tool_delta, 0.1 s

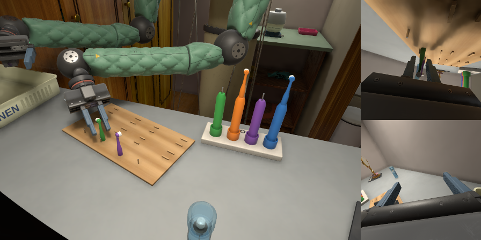R -416 202 487, 37 13 -92, -93 0 -37, 110. L -209 374 480, 44 63 -64, 83 0 56, 27. Camera 419, 2 58 82, 100 -3 0

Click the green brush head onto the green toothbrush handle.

R500500500500500500500 L500500500500500500473
